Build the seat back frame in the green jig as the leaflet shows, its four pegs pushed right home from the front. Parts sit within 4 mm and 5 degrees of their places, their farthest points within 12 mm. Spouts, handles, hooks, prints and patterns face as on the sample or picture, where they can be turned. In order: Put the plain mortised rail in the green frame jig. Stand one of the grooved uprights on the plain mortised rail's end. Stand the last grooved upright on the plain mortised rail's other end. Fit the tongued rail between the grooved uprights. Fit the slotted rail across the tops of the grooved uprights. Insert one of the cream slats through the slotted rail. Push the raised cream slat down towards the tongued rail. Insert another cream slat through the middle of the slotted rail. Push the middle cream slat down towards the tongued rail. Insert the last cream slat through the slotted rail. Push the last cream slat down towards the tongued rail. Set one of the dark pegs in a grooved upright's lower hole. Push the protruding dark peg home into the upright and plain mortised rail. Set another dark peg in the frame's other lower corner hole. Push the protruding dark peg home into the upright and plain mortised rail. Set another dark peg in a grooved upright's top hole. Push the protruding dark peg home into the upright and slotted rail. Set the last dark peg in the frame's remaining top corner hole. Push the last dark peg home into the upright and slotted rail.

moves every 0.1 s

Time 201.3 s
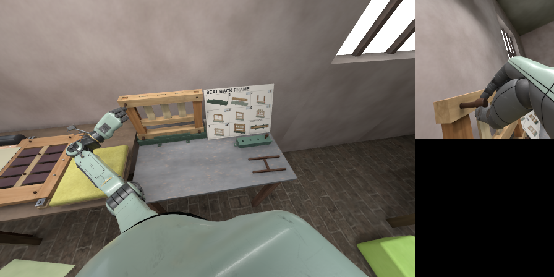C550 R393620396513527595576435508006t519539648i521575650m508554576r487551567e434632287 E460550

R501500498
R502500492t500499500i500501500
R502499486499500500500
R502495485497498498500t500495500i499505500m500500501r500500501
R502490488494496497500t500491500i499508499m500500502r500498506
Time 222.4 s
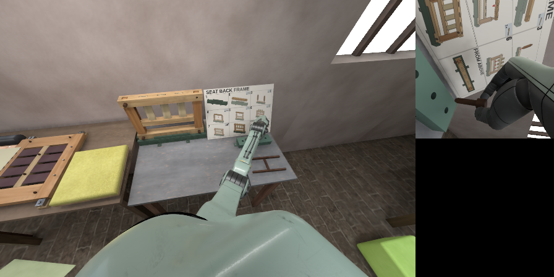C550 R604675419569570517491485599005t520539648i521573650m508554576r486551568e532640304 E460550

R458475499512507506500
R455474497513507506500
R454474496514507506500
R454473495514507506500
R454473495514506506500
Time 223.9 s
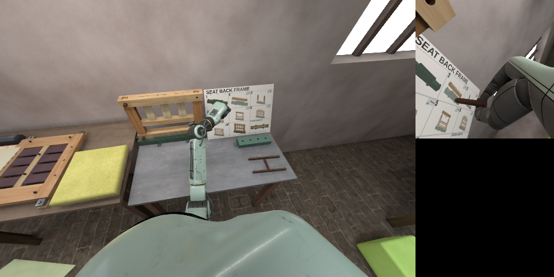C550 R528633411555561557532421553005t520539648i521573650m508554576r486551568e496660283 E460550

R452479494517503505500
R451479494517503506500
R451481495517503506500
R454484496517503505500
R457487498515502505500
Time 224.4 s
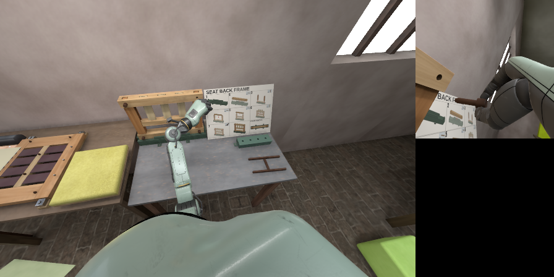C550 R503622408553546571544413524005t520539648i521573650m508554576r486551568e486660282 E460550

R465491500513502504500
R473495503511502504500
R482497505508501503500
R491499505505501502500
R496500504503500501500
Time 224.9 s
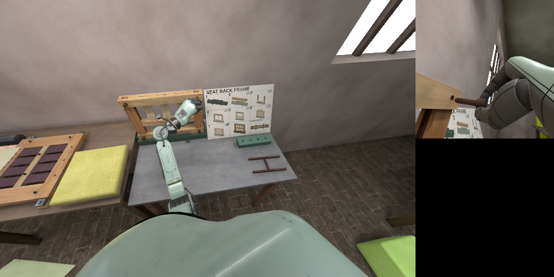C550 R492619410552537577549413508005t520539648i521573650m508554576r486551568e480657286 E460550

hold
R500500500500500500500
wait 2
R500500501501500500500
R500501502502500500500
R500501502503500500500
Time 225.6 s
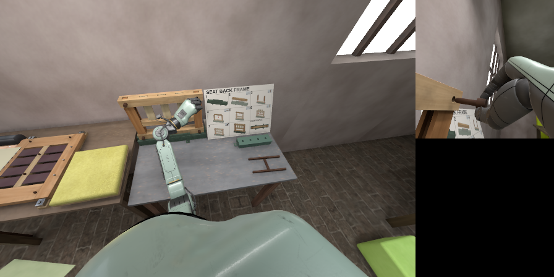C550 R492620410552536577549413507005t520539648i521573650m508554576r486551568e480657286 E460550

R500502502503500500500
R500501503502500500500
R500500504
R499500504500500502500
R499500504500500504500
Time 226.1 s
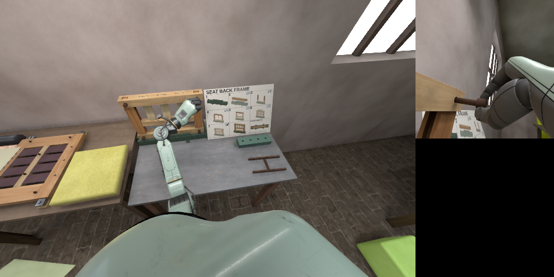C550 R492620412552534578550414504005t520539648i521573650m508554576r486551568e479656287 E460550

R500499504499500508500
R501498503497500513500
R501498502497500517500
R501498501497500518500
R501498501496500518500
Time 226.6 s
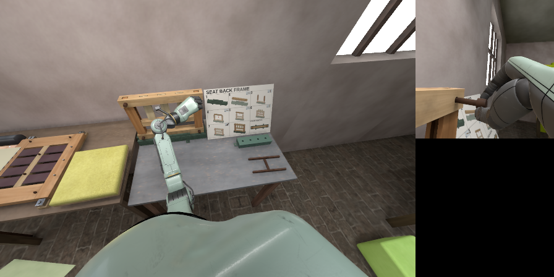C550 R491620413542549577570429507005t519539648i521573650m508554576r486551568e477653292 E460550

R502498501496500519500
R502498501497500519500
R502498501497500519500
R502498500496500519500
R502499500496500519500
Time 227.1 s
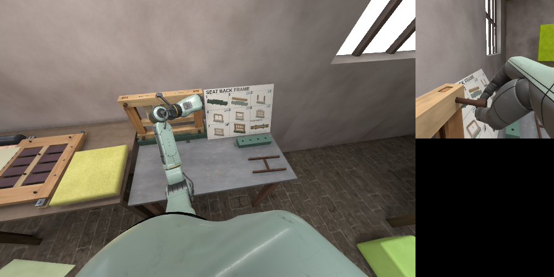C550 R492620413521565573591459511005t519539648i521573650m508554576r486551568e477648299 E460550

R503499500497500517500
R503498499497500516500
R501499498498500511500
R501499499499500505500
hold
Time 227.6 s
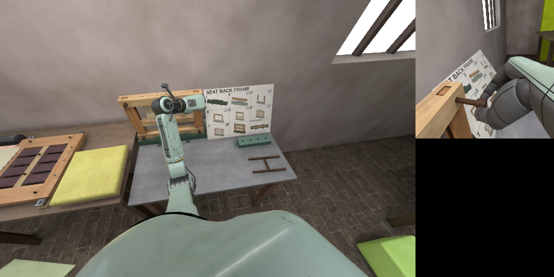C550 R492620413504571571598482512005t519539648i521573650m508554576r486551568e479645304 E460550

hold
Rt503513496i502487496r500500499
R500500499t501506498i501494498
Rt499500500i500501500r500500501
R500501499t500499500r500500501
R500500498
R502500492t500499500i500501500
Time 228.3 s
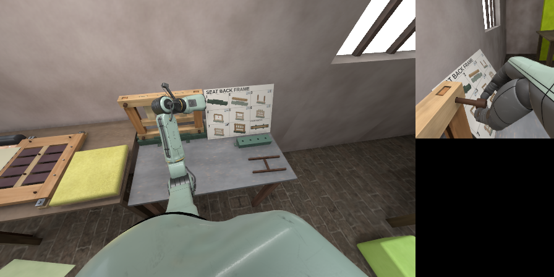C550 R492620412504571571598482512008t519537648i521575650m508554576r486552568e479645304 E460550

R503499487499499499500t500499500
R502497487498496498500t500495500i499505500m500499501r500499501
R502494490497492497500t500491500i499509500m500498505r500498505
R502491495496489496500t500488500i499512500m500497506r500499506
R502488499494487494500t500488500i499512500m500499508r500499507
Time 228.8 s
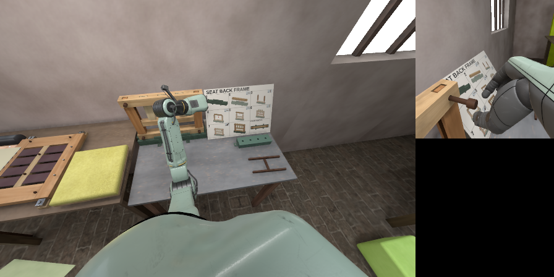C550 R493617407500574568595479524021t519528648i520584650m508552580r486550573e481648301 E460550

R501486501494486494500t500489500i499511500m500500508r500499506
R500486503494485494500r500499505
R500487505494484494500m499501504
R500488506494484494500
R500489507494485494500
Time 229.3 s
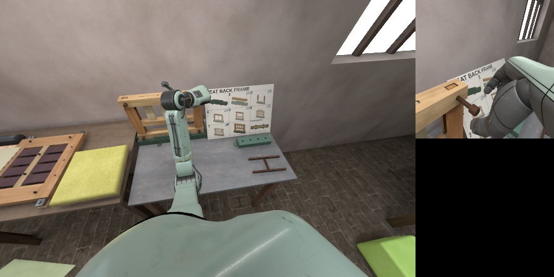C550 R493610408491582557581472552037t519517648i519595650m508552589r486549580e485644307 E460550

R500491508493485493500
R500492509494485493500
R499493510494484494500
R499494510494485494500
R499495510494485494500
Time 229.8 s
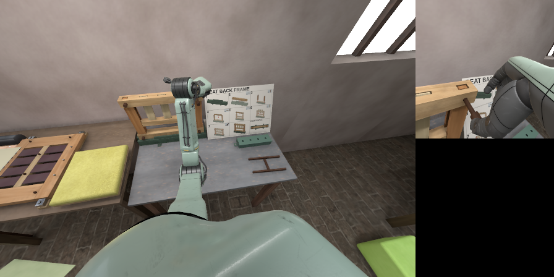C550 R492607413488589543558471576037t519517648i519595650m507553589r486549580e490637315 E460550

R498496511494484494500
R498496511494484494500
R499497510494485494500
R498498510494485494500
R498498511494485494500
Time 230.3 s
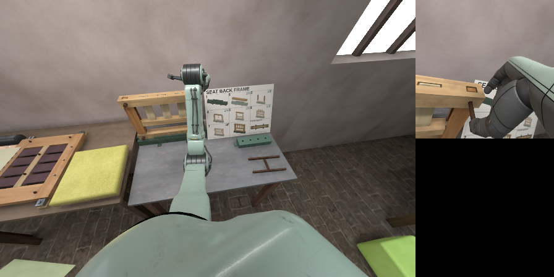C550 R491605418489595528530476592037t519517648i519595650m507553589r486549580e495629322 E460550

R498499511494485494500
R498499510494485494500
R498499510494485494500
R498499509494486495500
R498500508495487495500
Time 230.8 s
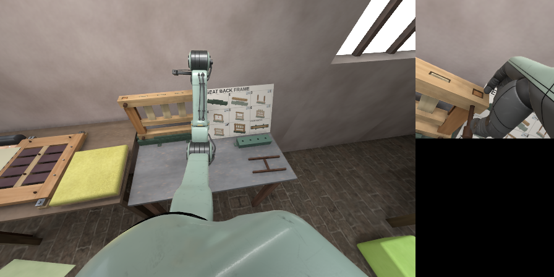C550 R490605423494599514500486599037t519517648i519595650m507553589r486549580e498618329 E460550

R498500507496489496500
R499500506497492497500
R499500504498494498500
R499501502499496498500
R500500501499498499500
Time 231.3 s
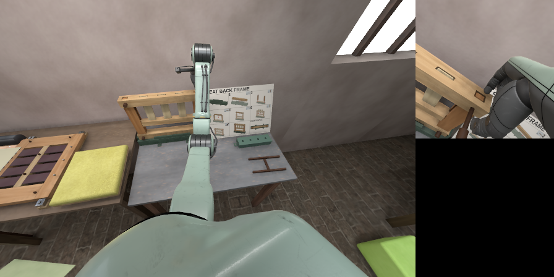C550 R490606426499600507484492598037t519517648i519595650m507553589r486549580e499612332 E460550

hold
R500500500
hold
Ri500501500
Rt500492501i501510499m500501505r500500501
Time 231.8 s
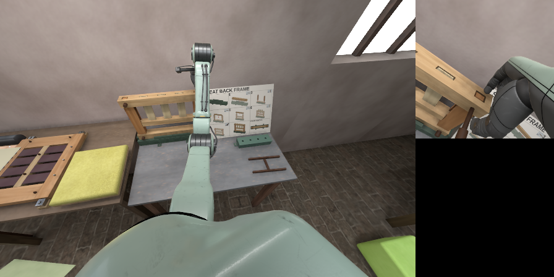C550 R490606426499600507484493598038t519517648i519596650m507553590r486549580e499612333 E460550

Rt499472499i501526495m499516527r500501515
Rt500455490i505544486m497556545r497529547
Rt499454481i507547478m498585533r495582549
Rt500468480i504531482m499583506r497600523
Rt500484486i503515490r501575493
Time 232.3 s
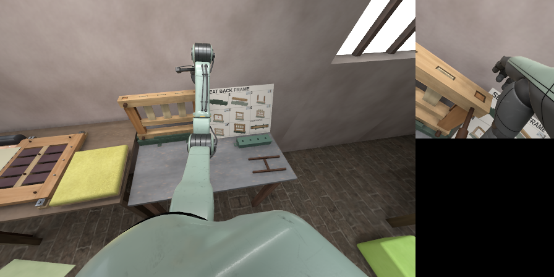C550 R490606426499600507484493598115t518460630i526653628m505645632r482638632e499612333 E460550

Rt501494493m500520492
Rt501498497r501510494
Rt501501501i501497503m500499502r500499502
R500502500t500506504i501493506m500494506r500494506
R500504500t500508508i500490508m500491508r500490509
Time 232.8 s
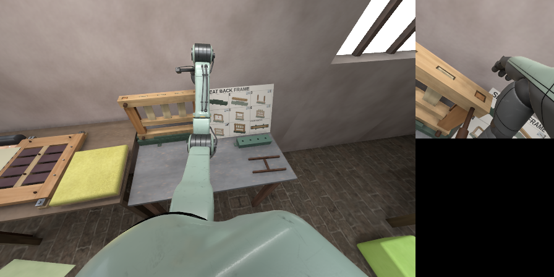C550 R490606426499600507484493598115t519460629i527650631m505651631r484651628e499612332 E460550

R500506500t500511510i500490509m500490509r500490509
R500506500t500511509i500490509m500489509r500489509
R499507500t500511507i500489508m500489508r500489508
R499509501i500493504r500494504
R500509501t500504502i500493504m500495503r500495503
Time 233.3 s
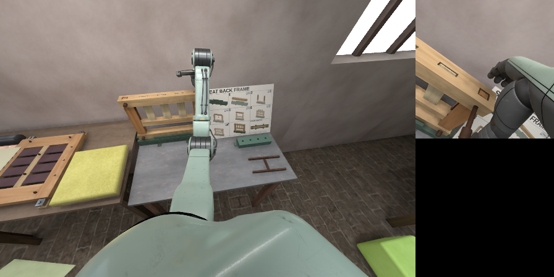C550 R489610426499600507484493598115t519476641i527636643m505636644r484636639e499614331 E460550

R500509500t500502501m500496503r500496502
R500508500t500503502r500497502
R500508501i500497501m500497501
R500507501t500511502i500490503m500494501
R500507500t500499499i500501500m500500501
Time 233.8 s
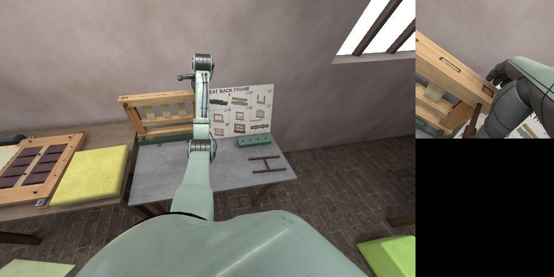C550 R490615426499600507484493598115t519484644i527626647m505630646r484633642e499617330 E460550

R500507500t500504501i500501499m500500501
R500506500t500513504i500497501m500498500
R500504500t500498500i500503499m500501499
R500502500i500504499
Rt500491498
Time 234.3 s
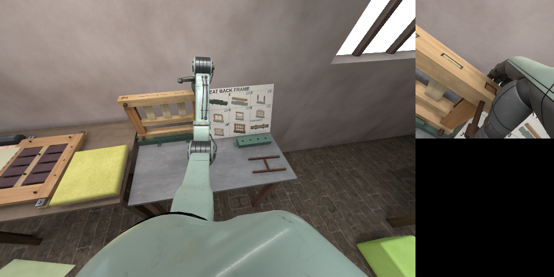C550 R490617427499600507484493598115t519481644i527632645m505632646r484633642e499619329 E460550

R500501500t500497499i500501500
hold
hold
R500499498502500500500t500502501i500498501m500499501r500499501
R500500497503500500500t500505503i500495503m500496503r500495503
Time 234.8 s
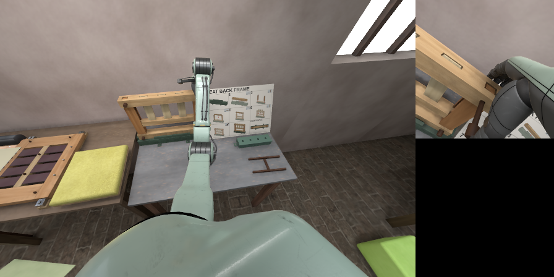C550 R490617426499600509484491598115t519481644i527631646m505632647r484632642e499620328 E460550

R500501498502500500500t500509504i500492504m500492503r500492504
R500500501t500510504i500490504m500490503r500490503
Rt500510503i500499500m500489502r500489501
Rt500497498i500501499m500490500r500489500
R499501502t500504501i500497501m500499500r499500500
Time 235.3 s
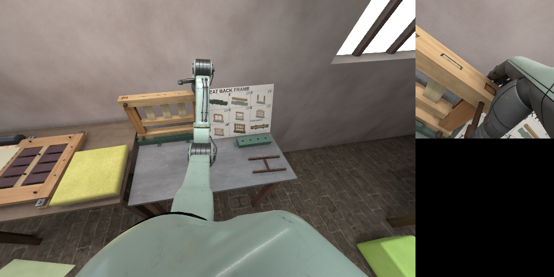C550 R490617427499600510483490598115t519484646i527628648m505619649r484619645e499621328 E460550

R499500503t500520505i500489504m500497501r500498501
R499499504501500500500t501538506i499481505m500494501
R499500505t501548504i499475505m500488501r501494501
R499501505t501541501i499476504m500488500r500494501
R499501505t501537500i500473502m500483498r500495500
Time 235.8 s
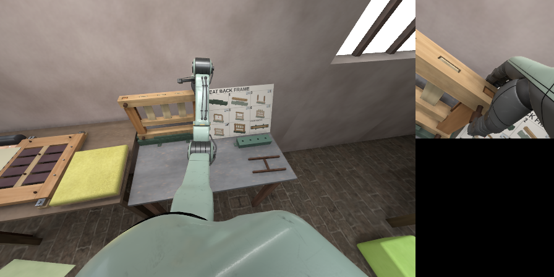C550 R489617429499599510483490598080t519513651i527613652m505612651r484615646e499619329 E460550

R499502505501500501500t501529498i500475501m500484498r500496500
R500502505t502526496i500479499m500486498r500496500
R500501504501500500500t502523495i500482499m501488499r500496500
R499501504t502524494i500482498m501488498r500496500
R499500504t502527493i499480497m500487498r500496500
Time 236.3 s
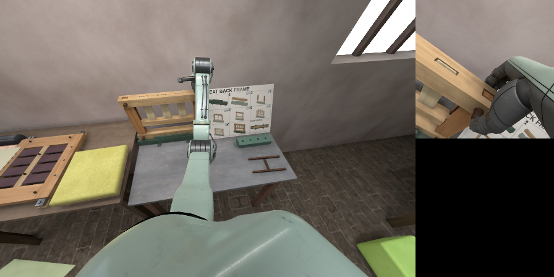C550 R489617431498599511484489598065t519518650i527602652m506603649r484609646e499618330 E460550

R499500504t502530493i499479497m500485498r500496499
Rt503535491i499475496m500481498r500496499
Rt503538490i500475496m500480498r500495499
Rt503539490r500494500
Rt503540490i500477496m500483497r500494500
